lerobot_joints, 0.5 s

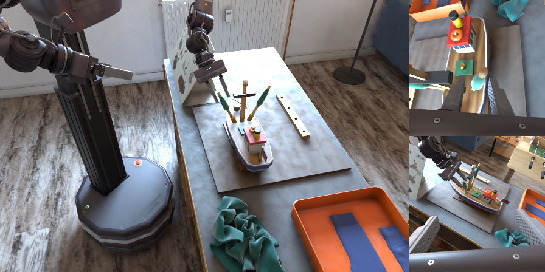R joints -14 64 27 133 -64 20 -136, 407 -178 483, 34 79 -52, 94 -21 28, 110. L joints 74 61 -123 115 3 -38 -121, 490 182 217, 67 -21 -72, -62 -69 -37, 33. Torso joints 926. Base. Camera 1011 -621 945, -43 58 -69, 81 59 -1
{"right_j1.pos": -14.5, "right_j2.pos": 64.1, "right_j3.pos": 27.3, "right_j4.pos": 132.8, "right_j5.pos": -64.0, "right_j6.pos": 19.6, "right_j7.pos": -136.0, "right_grip.pos": 100, "left_j1.pos": 74.2, "left_j2.pos": 60.9, "left_j3.pos": -123.3, "left_j4.pos": 114.7, "left_j5.pos": 2.6, "left_j6.pos": -37.5, "left_j7.pos": -120.9, "left_grip.pos": 30, "t1.pos": 925.8, "forward.pos": 0.0, "left.pos": 0.0, "turn_left.pos": 0.0}

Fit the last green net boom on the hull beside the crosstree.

{"right_j1.pos": -14.4, "right_j2.pos": 64.2, "right_j3.pos": 27.2, "right_j4.pos": 132.7, "right_j5.pos": -63.9, "right_j6.pos": 19.6, "right_j7.pos": -136.0, "right_grip.pos": 100, "left_j1.pos": 81.3, "left_j2.pos": 79.4, "left_j3.pos": -121.5, "left_j4.pos": 129.4, "left_j5.pos": -7.1, "left_j6.pos": -35.5, "left_j7.pos": -123.6, "left_grip.pos": 65, "t1.pos": 925.8, "forward.pos": 0.0, "left.pos": 0.0, "turn_left.pos": 0.0}
